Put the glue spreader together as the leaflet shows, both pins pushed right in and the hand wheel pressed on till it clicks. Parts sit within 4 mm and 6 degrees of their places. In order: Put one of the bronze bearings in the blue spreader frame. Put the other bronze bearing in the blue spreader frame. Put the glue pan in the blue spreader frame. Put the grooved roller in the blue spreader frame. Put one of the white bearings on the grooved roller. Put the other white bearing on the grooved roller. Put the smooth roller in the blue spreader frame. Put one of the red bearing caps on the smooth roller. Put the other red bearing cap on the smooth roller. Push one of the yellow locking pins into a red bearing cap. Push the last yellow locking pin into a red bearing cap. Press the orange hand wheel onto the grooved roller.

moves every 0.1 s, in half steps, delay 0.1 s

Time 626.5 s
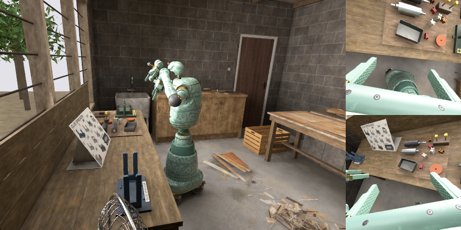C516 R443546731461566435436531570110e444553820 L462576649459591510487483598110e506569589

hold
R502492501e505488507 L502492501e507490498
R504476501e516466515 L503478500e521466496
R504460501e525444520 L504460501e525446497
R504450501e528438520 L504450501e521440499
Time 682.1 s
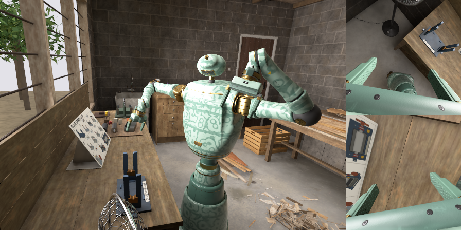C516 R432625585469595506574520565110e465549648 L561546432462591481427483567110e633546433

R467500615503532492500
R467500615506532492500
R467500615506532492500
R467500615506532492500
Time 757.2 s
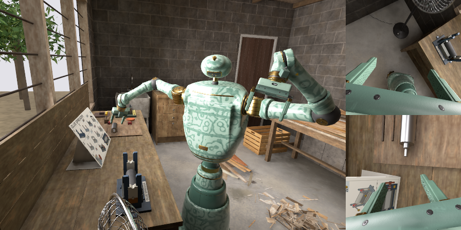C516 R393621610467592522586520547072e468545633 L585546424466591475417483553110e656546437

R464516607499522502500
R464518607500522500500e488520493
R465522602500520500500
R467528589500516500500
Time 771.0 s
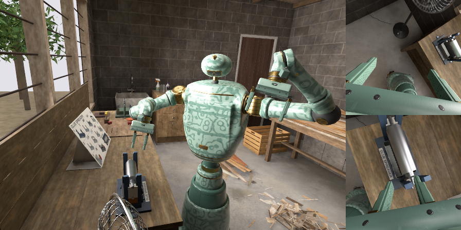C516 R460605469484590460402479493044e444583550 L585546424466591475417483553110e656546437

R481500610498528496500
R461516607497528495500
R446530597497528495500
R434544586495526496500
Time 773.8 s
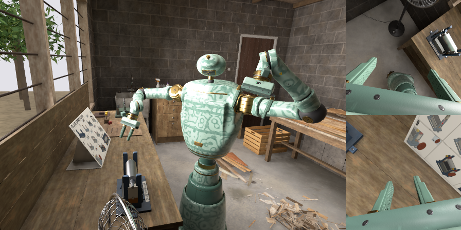C516 R426620536469588465411485542044e442564627 L569546436464591478421483559110e641546444

B477461465
B476459463
B475458462
B475458463
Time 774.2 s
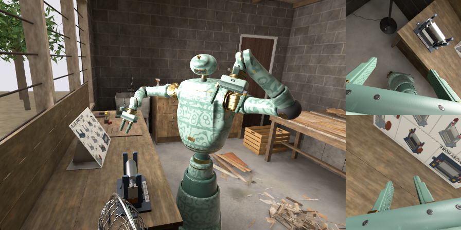C516 R418620569465588469416485552044e443564658 L550546455462591482428483567110e622546455

B475459464
B477462465
B479464467
B481468471
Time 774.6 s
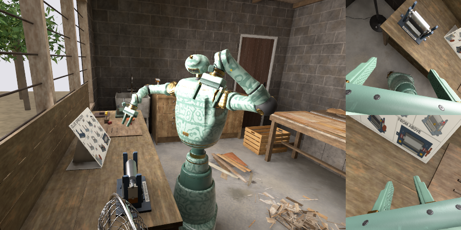C516 R413620603462588472421485560044e448564688 L533546476461591485435484574110e605546468

B484472476
B487478480
B491484485
B494490491
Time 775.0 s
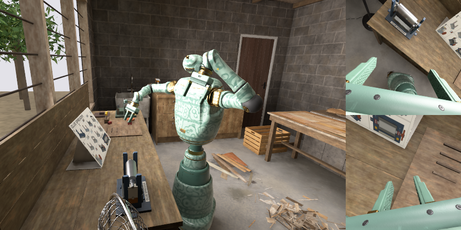C516 R412620621461588474425486564044e451564702 L524546488460591488439484578110e597546475

hold
hold
hold
hold
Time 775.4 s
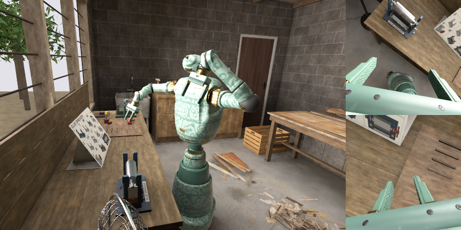C516 R412620624461588475425485565044e452564707 L523546489460591488440483578110e594546477

hold
hold
hold
R498498503
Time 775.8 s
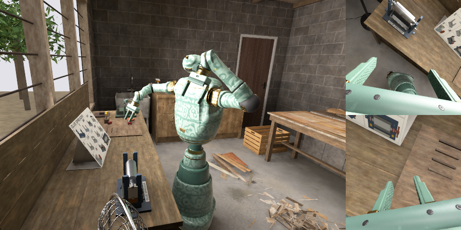C516 R412620624461588475425485565044e452564707 L523546489460591488440483578110e594546477

R488492521502506501500
R476484543503514502500
R462476567502520504500
R451472587503526505500
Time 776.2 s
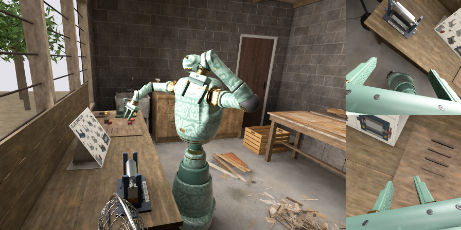C516 R408618629458588478430484569044e453561709 L523546489460591488440483578110e594546477

R453474601502528507500
R464482607499530504500
R477496612495528503500
R491508611492526504500e553426520
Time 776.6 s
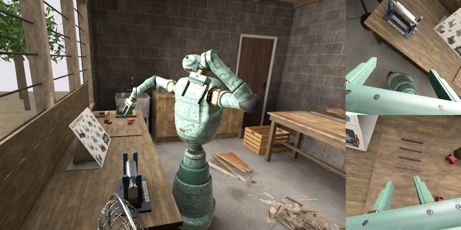C516 R399613650452587487446482582044e461546714 L523546489460591488440483578110e594546477

R510522610489524504500e558440518
R523532603485522503500e556454516
R535540597483518502500e553464514
R540544591483516502500e549484516
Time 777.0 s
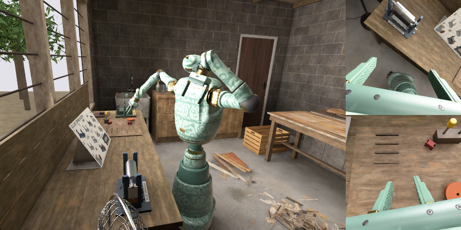C516 R402620674447584487462490592044e475531719 L523546489460591488440483578110e594546477

R538550584484516500500e543504519
R531554573484514500500e535522520
R515552548490508500500e513534516
R501546521
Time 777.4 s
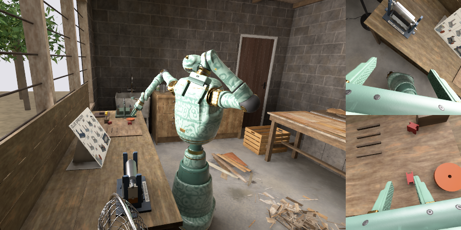C516 R408630689445582483471500596044e482534723 L523546489460591488440483578110e594546477

R496528505
hold
R501500498500502500500
hold
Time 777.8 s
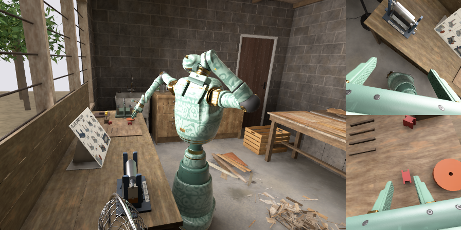C516 R407634690445582484471500596044e481537723 L523546489460591488440483578110e595545477

hold
R498514506
R495532509
R489542507
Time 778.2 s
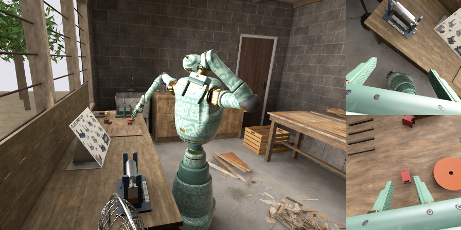C516 R407637691445582484472500596044e480540724 L523546489460591488440483578110e595545477

R487544500502500501500
R488538498
R491530498
R494524498
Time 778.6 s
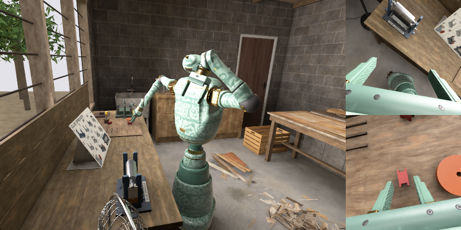C516 R404645691445582484472500596044e476547723 L523546489460591488440483578110e595545477

R494520498
R496512499
hold
hold
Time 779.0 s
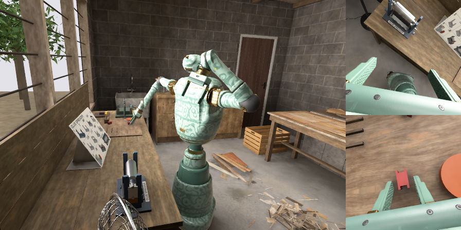C516 R403648691445582484472500596044e474549723 L523546489460591488440483578110e595545477

R502500501500500500460
R502500501500500500460
R500498500500500500474
hold
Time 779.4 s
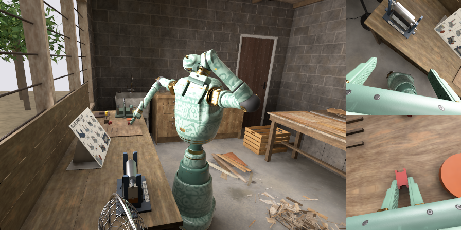C516 R404648691445582484472500596021e474549723 L523546489460591488440483578110e595545477

hold
hold
R502478501
R501452498
R502424488498502499500e522448502
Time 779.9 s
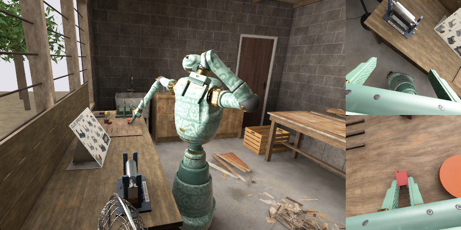C516 R404644691445582484472499596021e476545723 L523546489460591488440484578110e595545477

R501412473e520444498
R500426442497504500500
R503450413496506499500
R501466393496506499500
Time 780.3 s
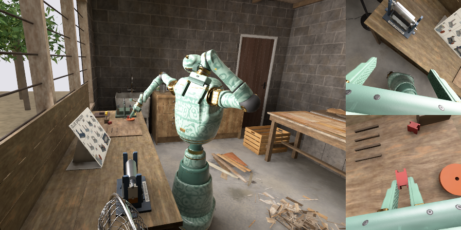C516 R404629679445582485475501597021e478539723 L523546489460591488440483578110e595545477

R502474392496506499500
R503476390496506499500
R503478390496506499500
R504478388496506499500
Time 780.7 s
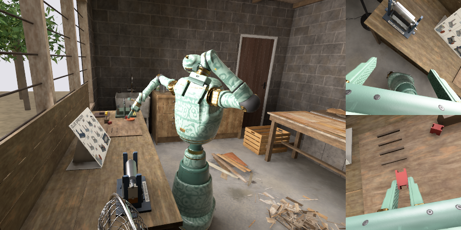C516 R405624657446582485479504598021e469546719 L523546489460591488440483578110e595545477

R504478388496508499500
R503476390496508499500
R503476390496506499500
R503478390498506499500
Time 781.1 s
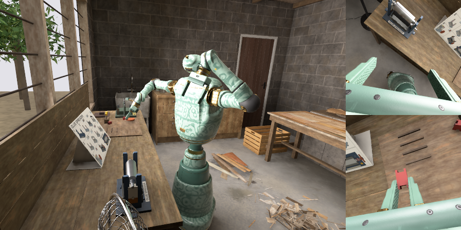C516 R406620637446583485484507598021e458554713 L523546489460591488440484578110e595545477

R505478391500508500500
R505476391500508500500e428550401
R505476391500508500500e434538394
R504476393502508501500e442528387
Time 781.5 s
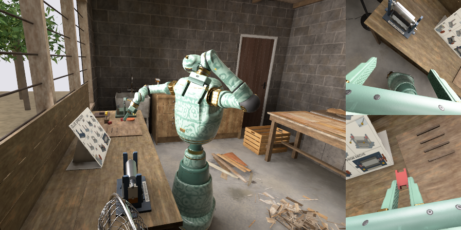C516 R407616614446583487489508599021e443567696 L523546489460591488440484578110e594546477

R504476393500508503500
R504476393500508503500
R506476393502508501500
R506476393503508502500
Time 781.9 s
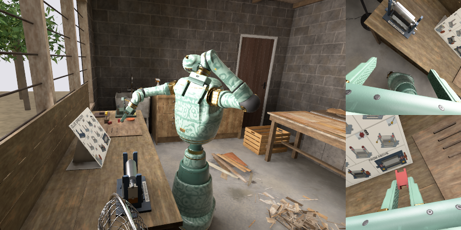C516 R408611589445583492496507600021e431572664 L523546489460591488440484578110e594545477

R505476394503508502500
R505476394503508502500
R505476394503508502500
R505476394503510502500
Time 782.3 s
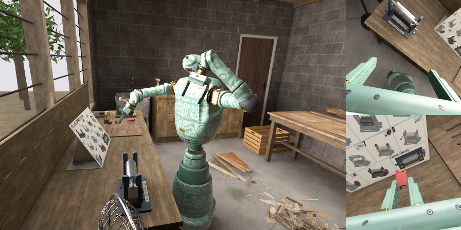C516 R409607570444583497502504600021e430570645 L523546489460591488440484578110e594545477

R505476394503510502500
R505478397502508501500
R505478404502506501500
R503482426502506501500
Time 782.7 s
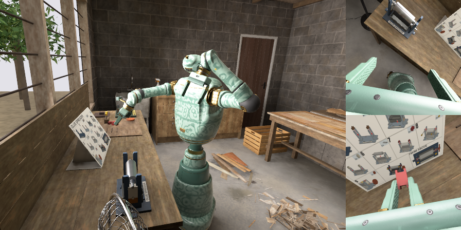C516 R411602545444583504509501600021e439564614 L523546489460591488440484578110e594545477

R503488448
R501492473499502502500
hold
R499500502
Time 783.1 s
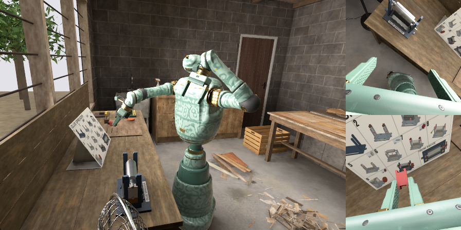C516 R411600538444582506511500599021e443563606 L523546489460591488440483578110e594545477

hold
hold
hold
B501502504
B504507516
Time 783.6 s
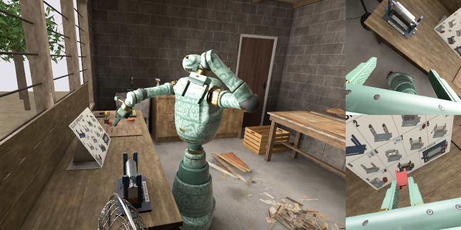C516 R411601538444582506511501599020e443563606 L523546489460591488440484578110e595546477

B508515534
B511523550
B514529562
B515532568
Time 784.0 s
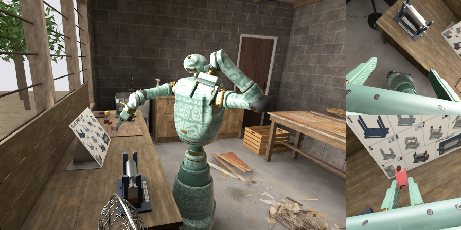C516 R424601511443582498498501600020e446563582 L541546477462591483430484570110e613546474

B515532569
B514530563
B512525553
B509518539
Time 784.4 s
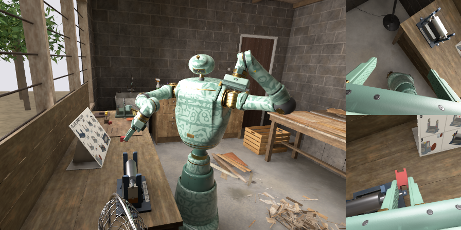C516 R445601478444582489482500598020e454563556 L566546464465591477420483557110e635546474

B505509521
hold
hold
hold
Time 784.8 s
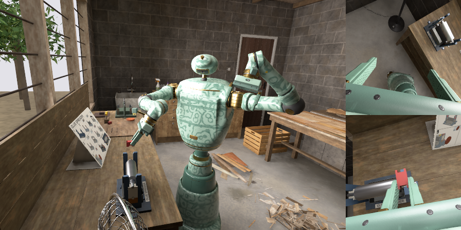C516 R452601469445582486476501597020e459563544 L574546461466591475417483553110e645546475

hold
hold
R505500497
R507504495500498500500
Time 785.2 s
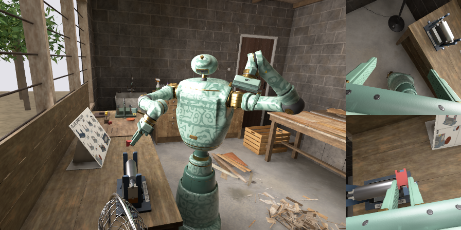C516 R452601469445582486476501597020e459563544 L574546461466591475417483553110e645546475

R507512495
R504518498
R502512501
hold
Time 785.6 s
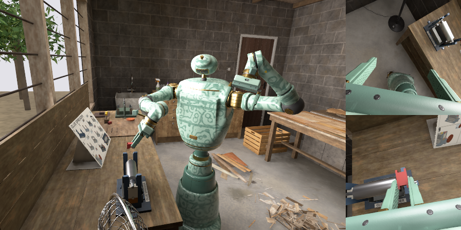C516 R453604468445582486476500597020e460564543 L574546461466591475417483553110e645546475

hold
hold
R497514500501500498507
R496526502502500497500
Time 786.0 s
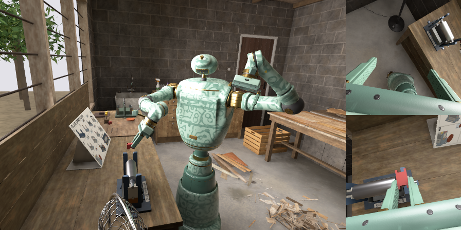C516 R453604468445583486476500597021e460565543 L574546462466591475417483553110e645546475

R496530502
R499526502
R500528500
R502532501
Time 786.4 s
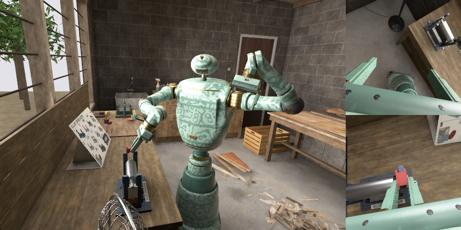C516 R453610468446583487476500597021e460567544 L574546462466591475417483553110e645546475

R502542501
R503548502
R504542501
R503528500
